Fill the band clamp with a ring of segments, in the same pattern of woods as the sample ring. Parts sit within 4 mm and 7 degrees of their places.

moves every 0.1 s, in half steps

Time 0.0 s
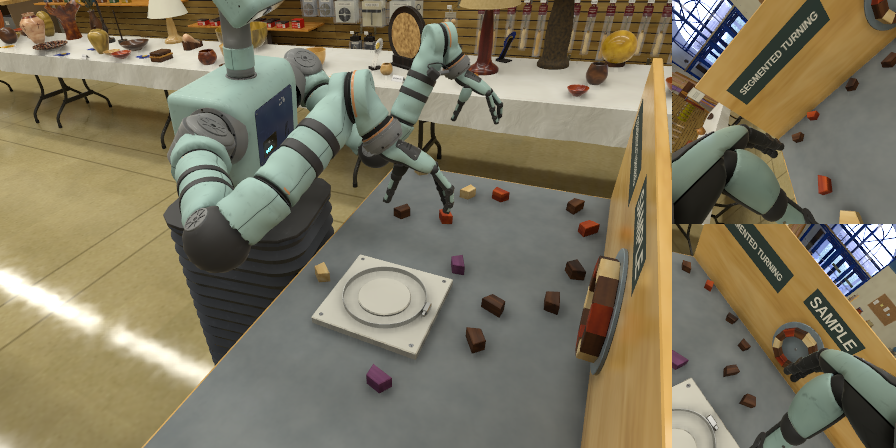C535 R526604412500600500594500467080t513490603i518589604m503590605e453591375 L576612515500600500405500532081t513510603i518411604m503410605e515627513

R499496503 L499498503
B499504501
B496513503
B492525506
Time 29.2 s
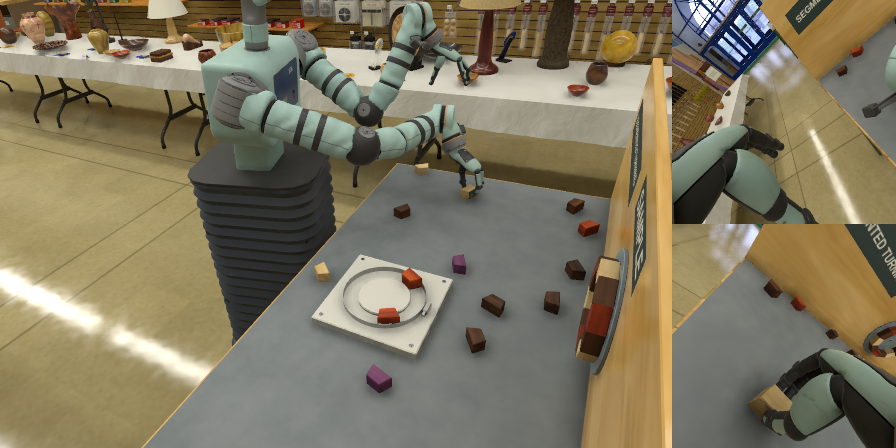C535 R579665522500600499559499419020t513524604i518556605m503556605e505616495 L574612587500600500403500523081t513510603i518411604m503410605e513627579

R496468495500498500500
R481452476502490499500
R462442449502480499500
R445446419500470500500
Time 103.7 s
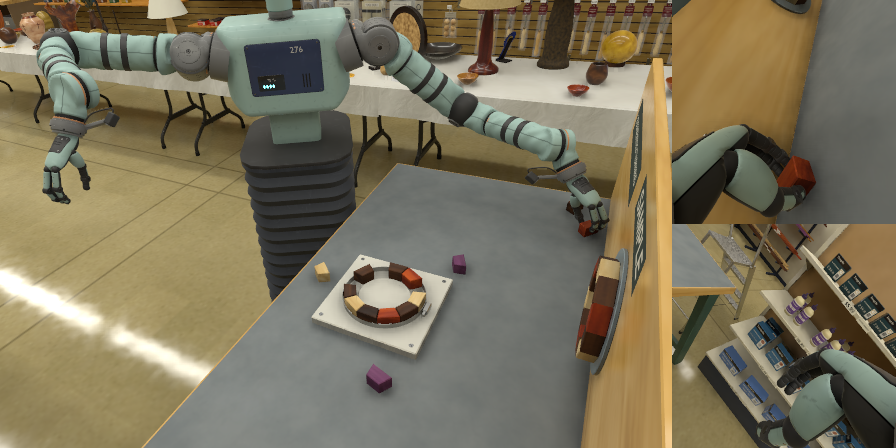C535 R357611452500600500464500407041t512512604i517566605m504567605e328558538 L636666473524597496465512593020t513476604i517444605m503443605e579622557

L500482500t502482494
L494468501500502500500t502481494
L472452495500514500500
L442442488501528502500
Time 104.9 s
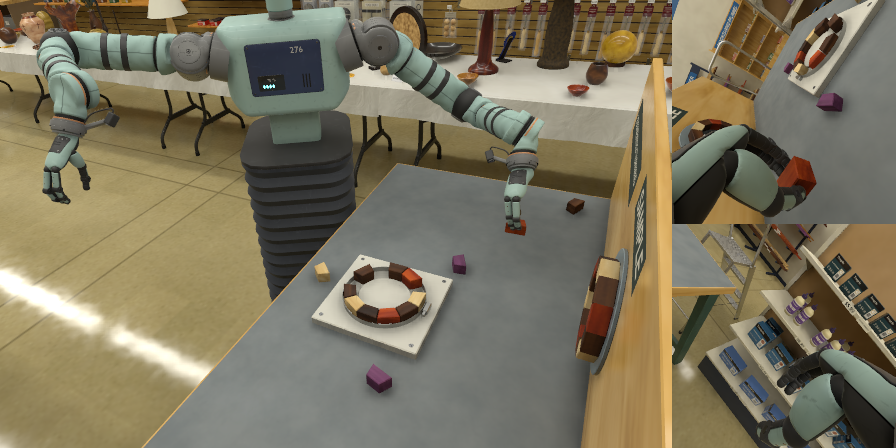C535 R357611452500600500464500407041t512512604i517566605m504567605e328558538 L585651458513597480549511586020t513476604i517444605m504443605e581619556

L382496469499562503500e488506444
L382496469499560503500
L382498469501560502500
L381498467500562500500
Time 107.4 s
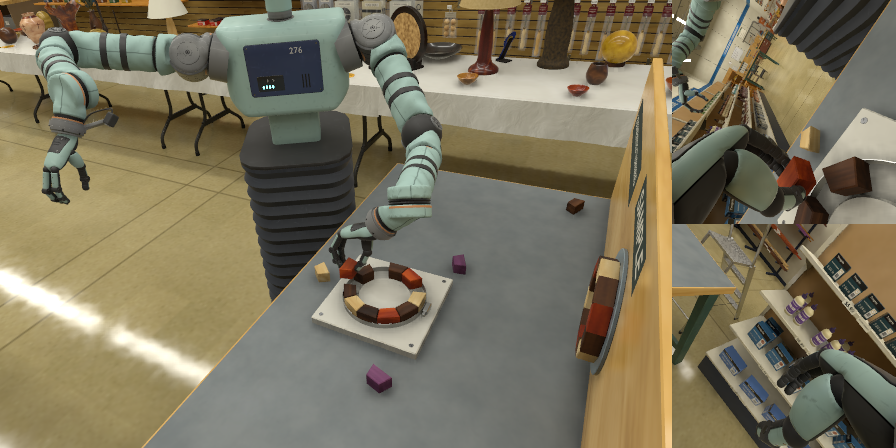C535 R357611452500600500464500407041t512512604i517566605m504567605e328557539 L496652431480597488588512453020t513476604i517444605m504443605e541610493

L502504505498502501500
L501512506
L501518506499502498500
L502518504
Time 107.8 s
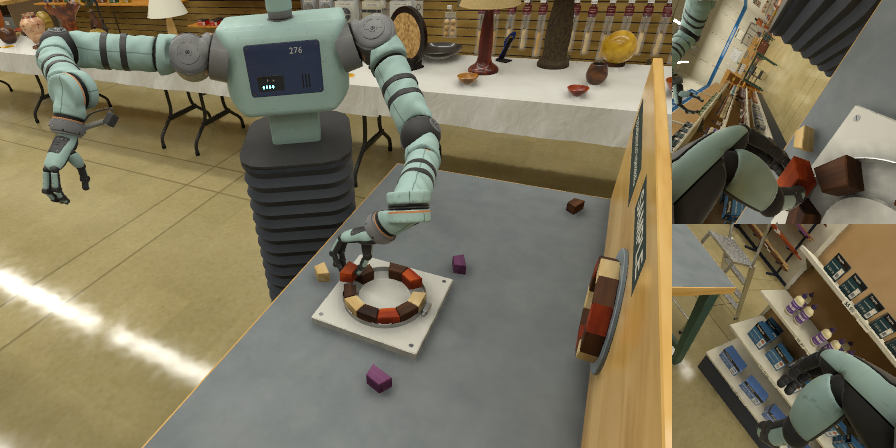C535 R357611452500600500464500407041t512512604i517566605m504567605e328557539 L496655432481597487587511452020t513476604i517444605m504443605e540611494

L508514499500500500500
L515510494
L511510495
L506512499
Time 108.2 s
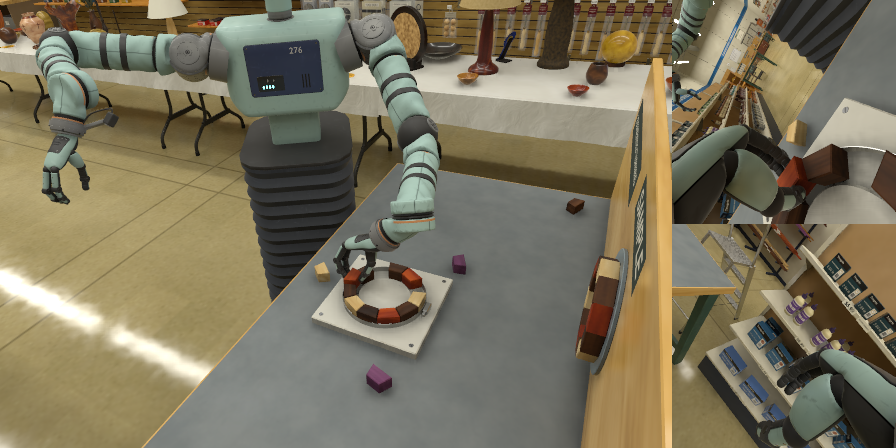C535 R357611452500600500464500407041t512512604i517566605m504567605e328557539 L498659431480597488587511452020t513476604i517444605m504443605e538611493

L503514503
L502512504
hold
hold
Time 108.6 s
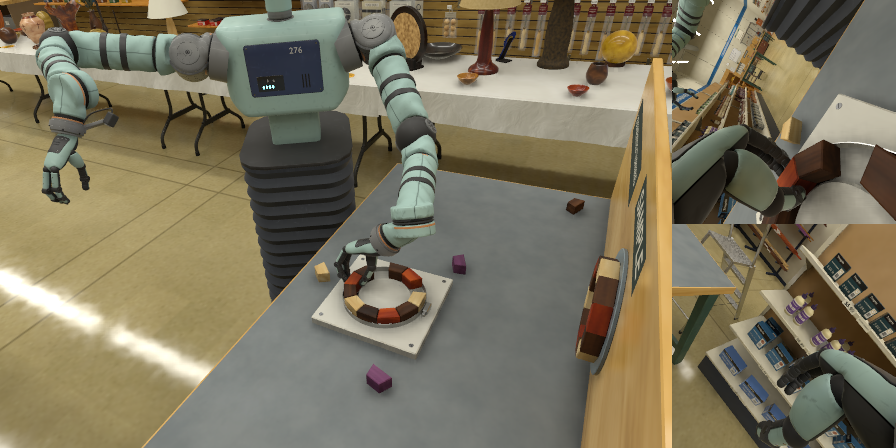C535 R357611452500600500464500407041t512512604i517566605m504567605e328557539 L498661431481597488587511452020t513477604i517444605m503443605e537611493

hold
Lt501486496i500510497m499505498
Lt500495499i500503499m500502499
Lt500501500i500499500m500499500
Lt500501500i500499500m501498500
Lt500502500i500498500m500498500
Lt500502500i500498500m500498500
Lt500506500i500494500m500495500
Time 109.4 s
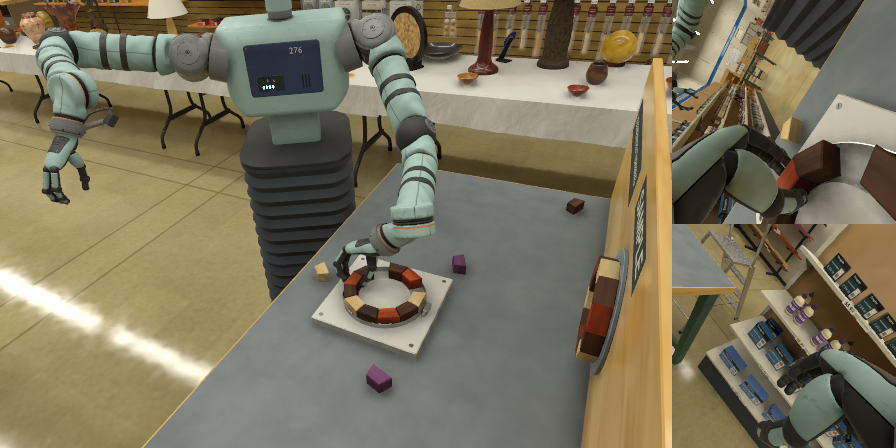C535 R357611452500600500464500407041t512512604i517566605m504567605e328557539 L498661431481597488587511452025t512479604i517442605m504441605e537611493

Lt500509500i500492500m500492500
Lm500494500
hold
hold
hold
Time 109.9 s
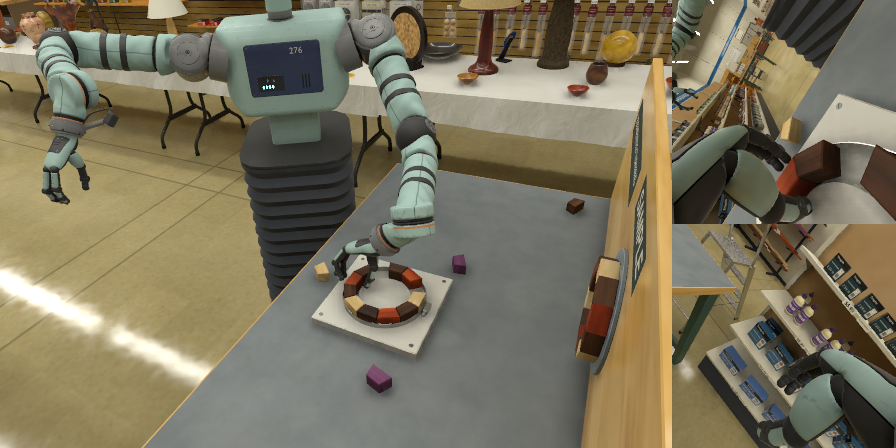C535 R357611452500600500464500407041t512512604i517566605m504567605e328557539 L498661431481597488587511452041t512488604i517434605m504434605e537611493

L501494502
L502476504
L500458504500498500500
L491458510501486497500
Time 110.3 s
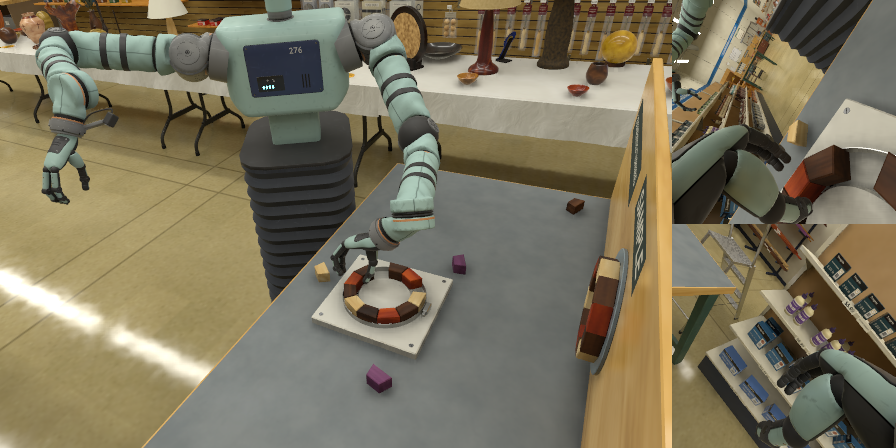C535 R357611452500600500464500407041t512512604i517566605m504567605e328557539 L498657431481597487587511452042t512488604i517434605m504434605e539611493

L478464520504472494500
L467472530509458492500
L458482538511448491500
L454500540514444492500
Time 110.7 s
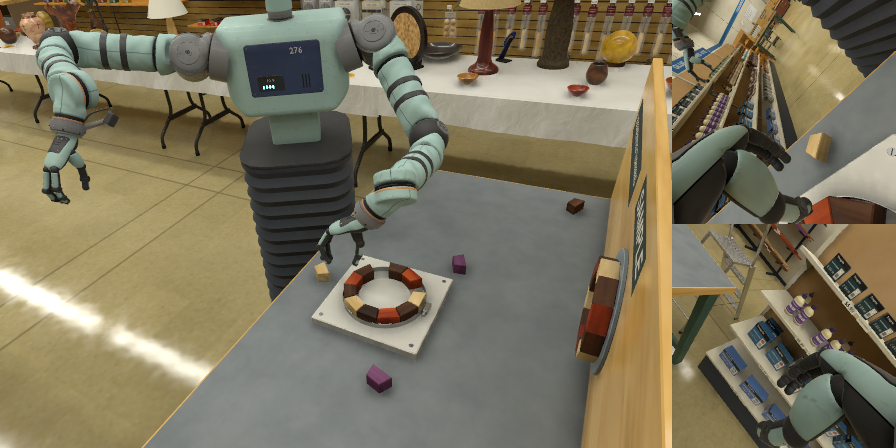C535 R357611452500600500464500407041t512512604i517566605m504567605e328557539 L492651435490599488597507476042t512488604i517434605m504434605e546616500

L455518537515444494500
L460528533513450494500e493534529
L466528528512456497500e487532525
L477522521510468498500
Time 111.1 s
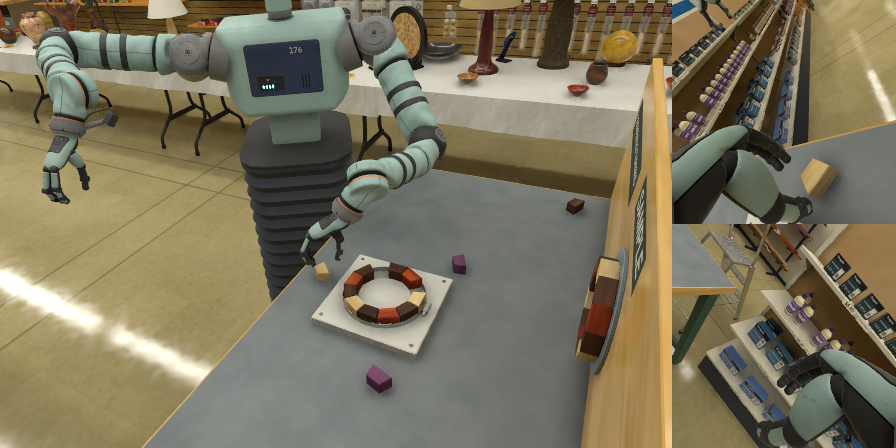C535 R357611452500600500464500407041t512512604i517566605m504567605e328558538 L483656443499600496599502517042t512488604i517434605m504434605e546623507

L487514515506480499500
L495506509503490501500
L500500504
hold
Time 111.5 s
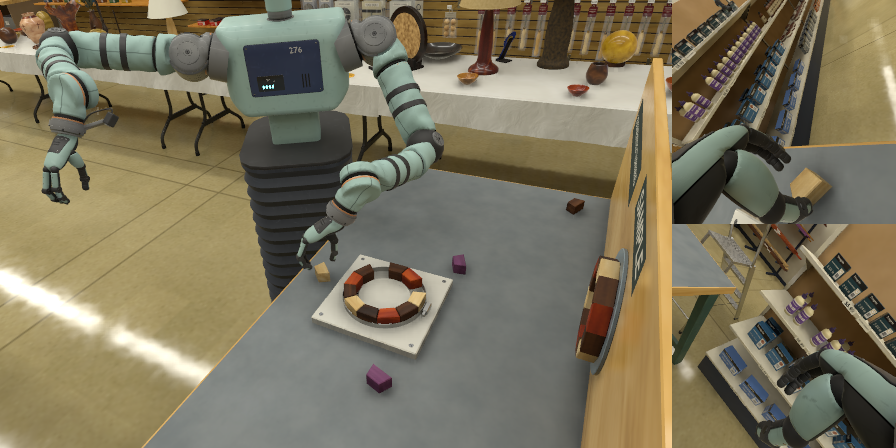C535 R357611452500600500464500407041t512512604i517566605m504567605e328558538 L480659446500600500595500530042t512488604i517434605m504434605e545625508

hold
L501514502t500494500i500505500m500505500
L503530501499502498500t500488500i500511500m500511500
L503526501t500488500i500512500m500511500
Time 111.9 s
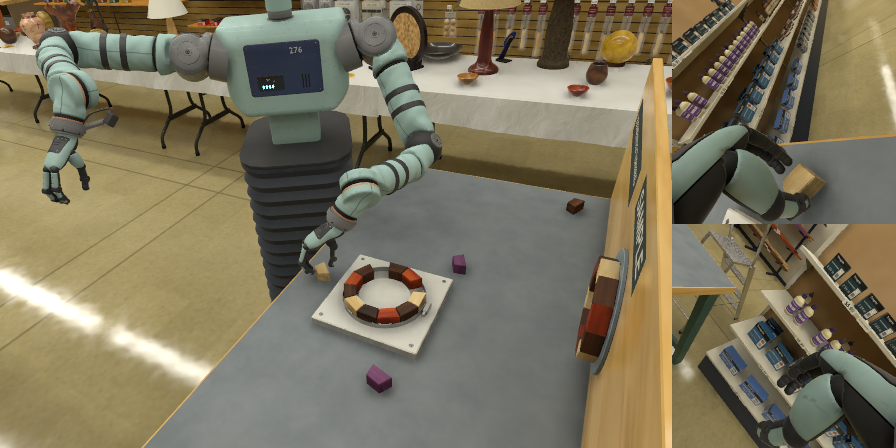C535 R357611452500600500464500407041t512512604i517566605m504567605e328558538 L480664445501600500596499530028t512481604i517440605m504441605e544626509

L501516502t500497500i500503500m500502500
Lt501495499i500503499m500501500
L503500503t501487497i500507498m500503499
Lt502479493i500513496m500507498
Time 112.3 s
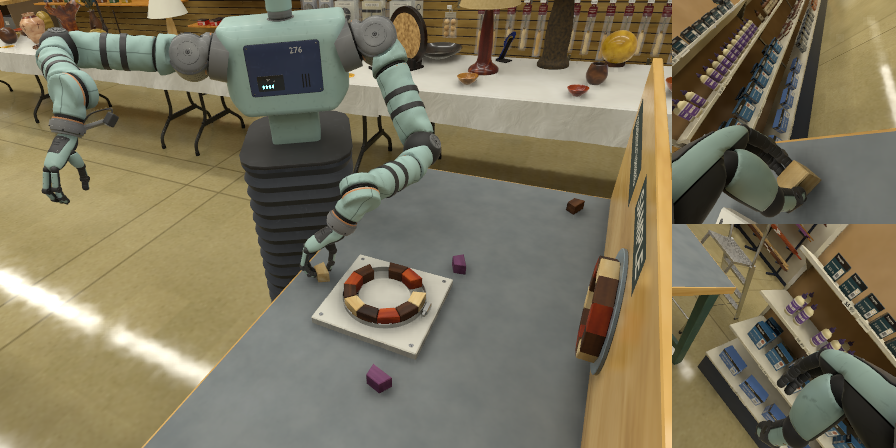C535 R357611452500600500464500407041t512512604i517566605m504567605e328558538 L480665445501600500596499530021t513477604i517444605m504443605e544627509

Lt502481494
Lt502481494i500514496m500508498
L501494502
L501484502
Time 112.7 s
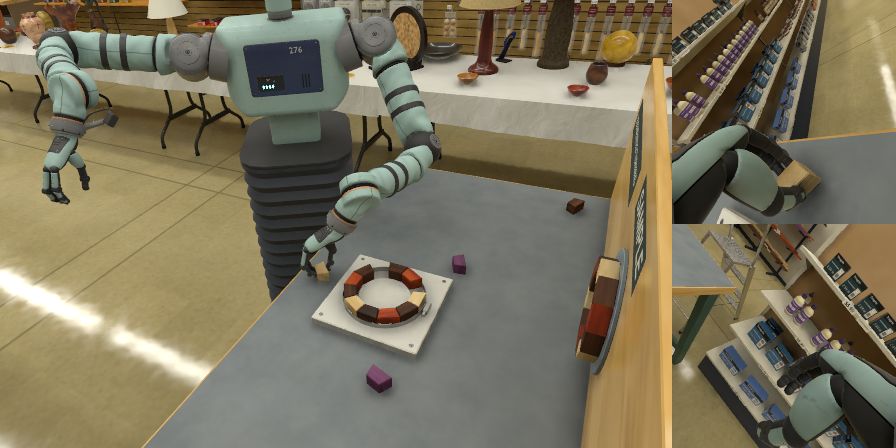C535 R357611452500600500464500407041t512512604i517566605m504567605e328558538 L479665445501600500596499530020t513476604i518444605m504444605e544627509

L505472502500496500500m500507497
L517466499500482500500
L531462497500466500500
L549454496501448502500e534502522
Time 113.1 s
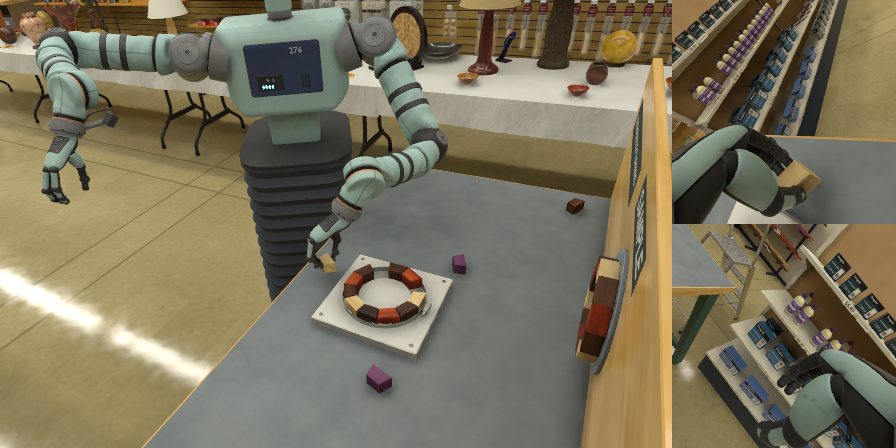C535 R357611452500600500464500407041t512512604i517566605m504567605e328558538 L483658445501600500590499543020t513476604i518445605m504444605e548626510

L560448493501434502500e534504527
L566462491500428500500
L566480491499426498500
L564492492500426500500
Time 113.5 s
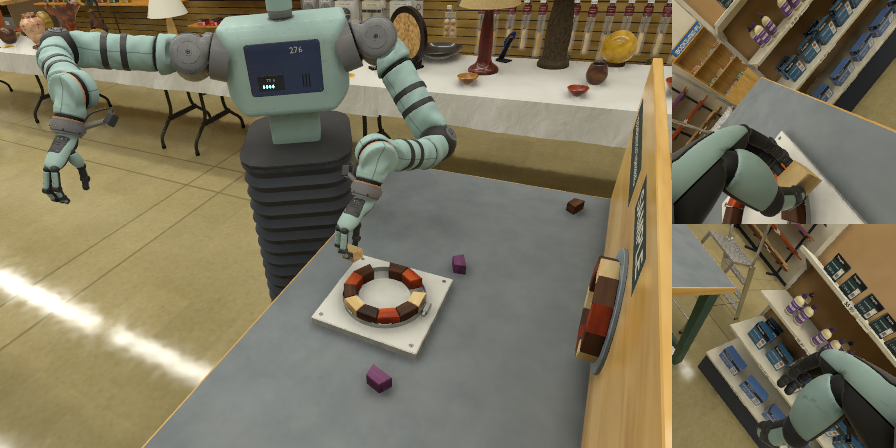C535 R357611452500600500464500407041t512512604i517566605m504567605e328558538 L497651443500600500556499583020t513476604i518445605m504444605e555627516

L562496492500428500500
L556498493499436498500e489520520
L548500494499446498500
L534504498500460500500
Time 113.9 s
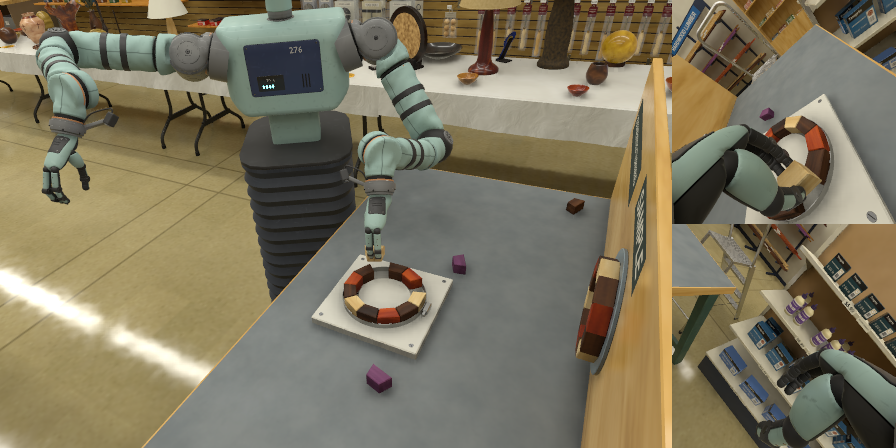C535 R357611452500600500464500407041t512512604i517566605m504567605e328558538 L509650441500600500510500600020t513476604i518445605m504444605e553631521

L522506499500474500500
L512504501
L505500502
hold
L501498502
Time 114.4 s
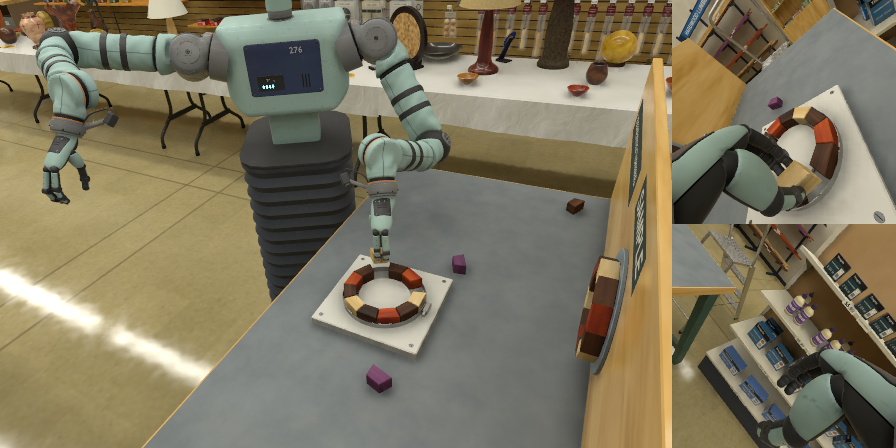C535 R357611452500600500464500407041t512512604i517566605m504567605e328558538 L512652441500600500498500600020t513476604i518445605m504444605e552632522

L501500502500498500500
L500514500
L502528499500498500500
L502524495500498500500
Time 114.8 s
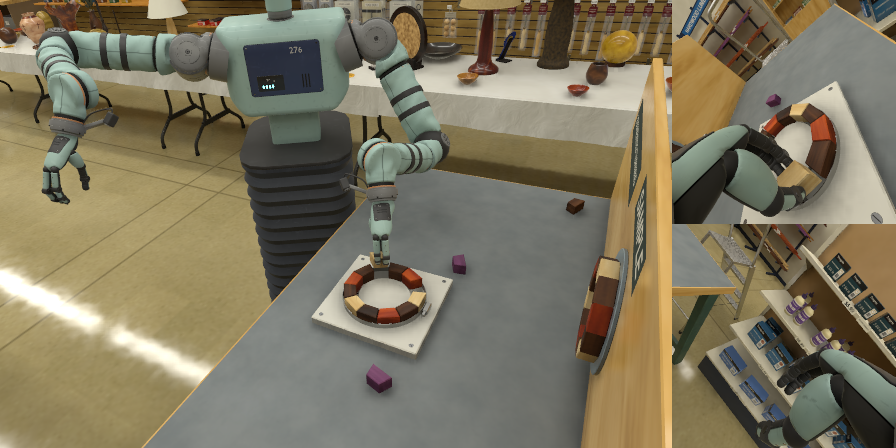C535 R357611452500600500464500407041t512512604i517566605m504567605e328558538 L512655441500600501497500600020t513476604i518445605m504444605e552632523

L501514488
L500512491
L502512499
L502512504
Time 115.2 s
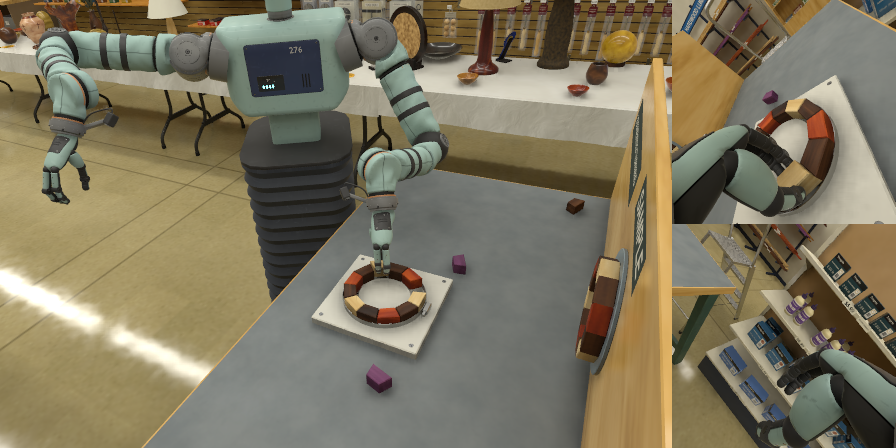C535 R357611452500600500464500407041t512512604i517566605m504567605e328558538 L512659439500600501496499600020t513476604i518445605m504444605e551633522

L502512504
hold
hold
hold
L501498502t501490497i499507498m500504499
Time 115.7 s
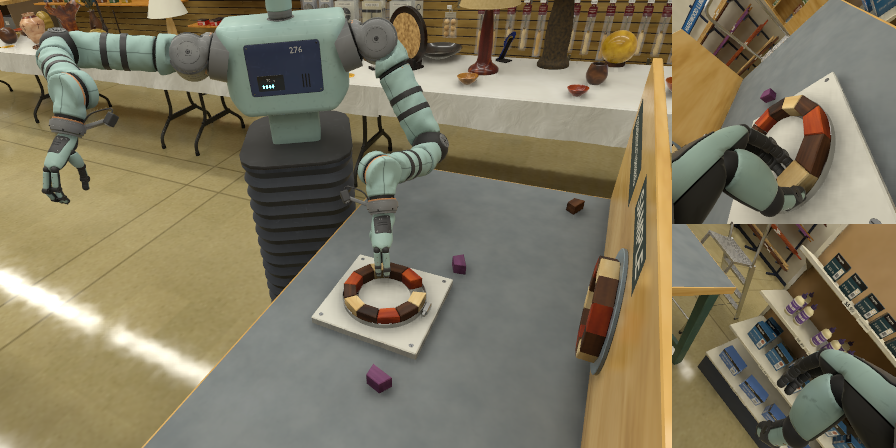C535 R357611452500600500464500407041t512512604i517566605m504567605e328558538 L512661439500600500496500600020t513477604i518445605m504444605e551633523

Lt500499500i500500501m500501500
Lt500501500i500499500m500499500
Lt500501500i500498500m500498500
Lt500502500i500498500m500497500
Lt500502500i500497500m500497500
Lt500509500i500492500m500492500
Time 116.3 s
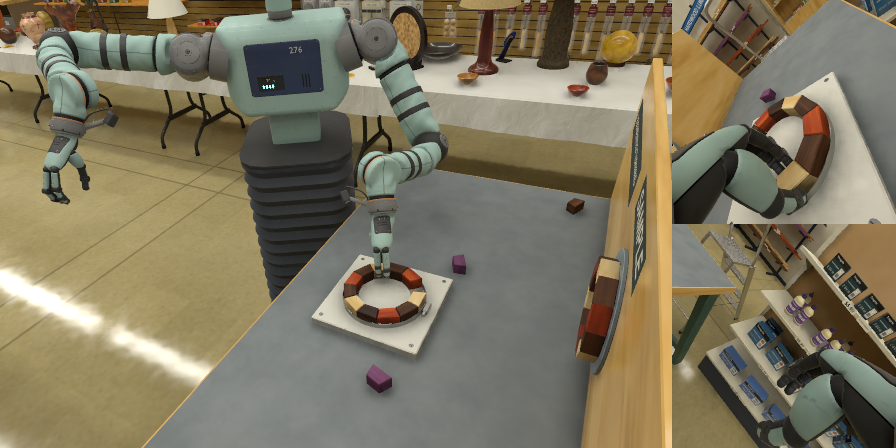C535 R357611452500600500464500407041t512512604i517566605m504567605e328558538 L512661439500600500496500600027t512480604i518441606m503440605e551633523

hold
Li500494500
hold
hold
hold
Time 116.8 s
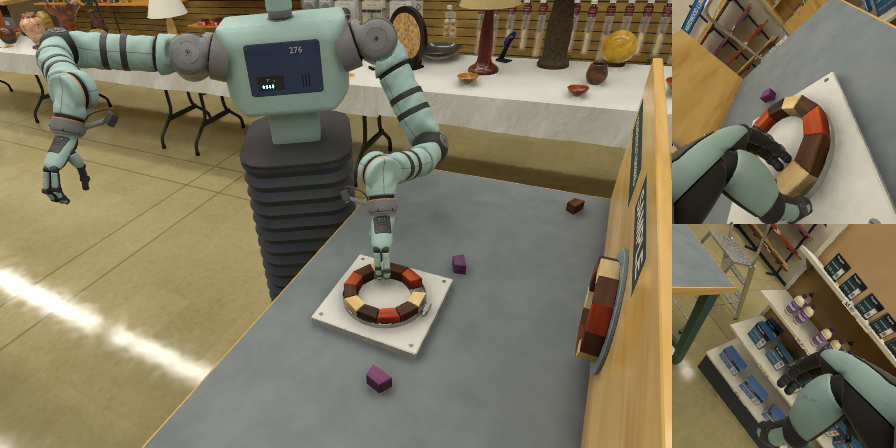C535 R357611452500600500464500407041t512512604i517566605m504567605e328558538 L512661439500600500496500600041t512488604i518434605m503434605e551633523

L501486502
L501466502
L516454506500498500500
L543452514500494500500
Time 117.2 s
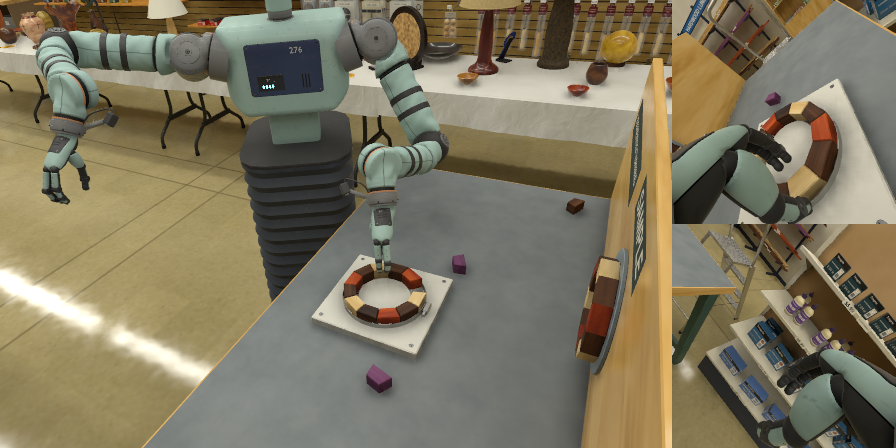C535 R357611452500600500464500407041t512512604i517566605m504567605e328558538 L513655439500600500496500600041t512488604i518434606m503434605e552632522

L573464522500492500500
L598482529500488500500
L614494535500486500500
L615498539500486500500
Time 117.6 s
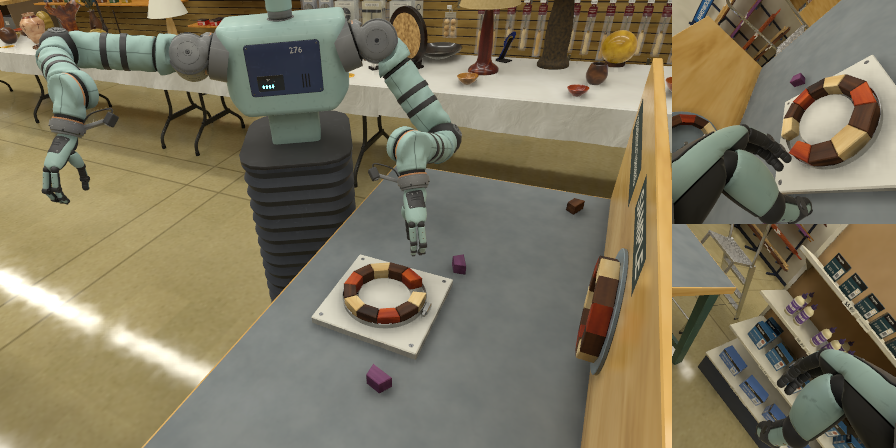C535 R357611452500600500464500407041t512512604i517566605m504567605e328558538 L533650445500600500487500599041t512488604i518434606m503434605e563630531

L614500540500486500500
L612498540500486500500
L610498541502486499500
L611498543502486499500
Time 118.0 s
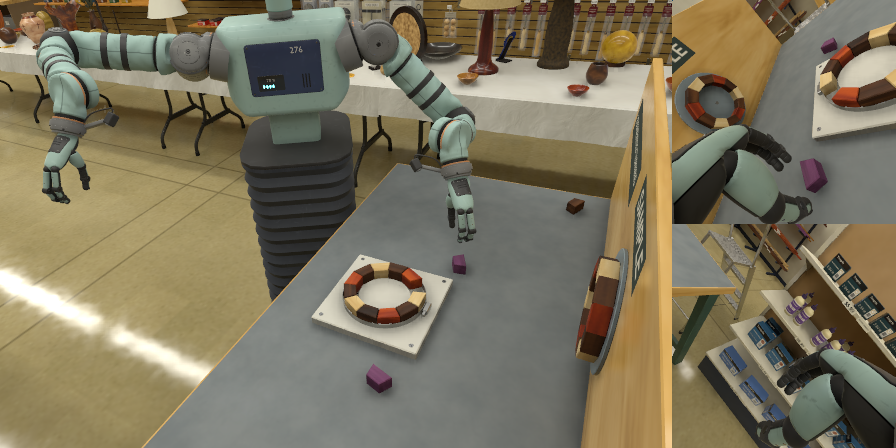C535 R357611452500600500464500407041t512512604i517566605m504567605e328558538 L558651455499600500477499597041t512488604i518434606m503434605e574626546

L610498546499484498500
L608498547499484498500
L609498548500486500500
L608498551500486500500
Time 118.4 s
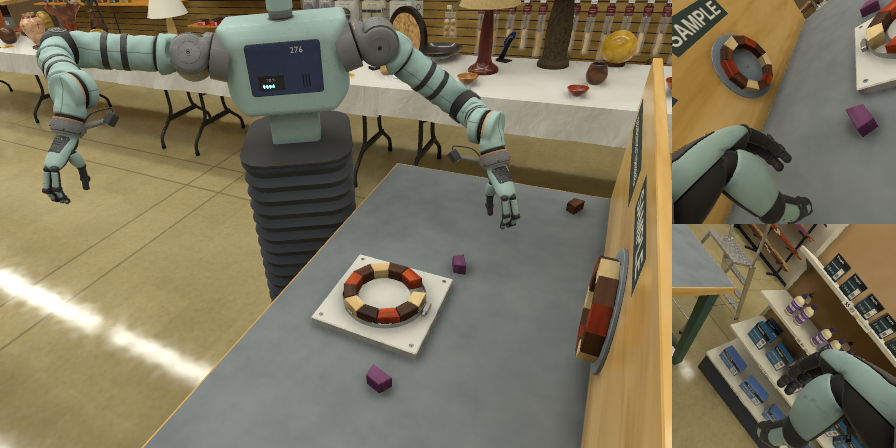C535 R357611452500600500464500407041t512512604i517566605m504567605e328558538 L583650465499600500466500594041t512488604i518434606m503434605e581619560

L606498552501486497500
L607498554501486497500
L606498556499486498500e507484541
L604496557499484498500e504486533
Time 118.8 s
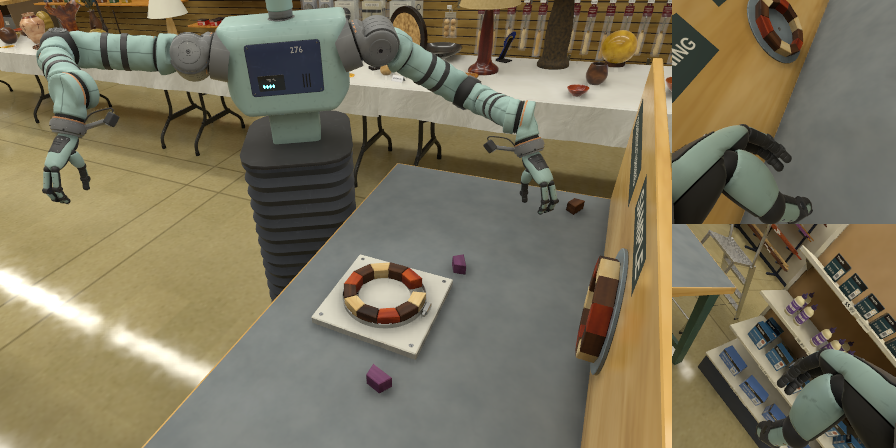C535 R357611452500600500464500407041t512512604i517566605m504567605e328558538 L606651477500600500456500590041t512488604i518434606m503434605e583614570

L602496558502484499500e506484528
L602498558502486499500
L595510557499486498500
L582528551499488498500
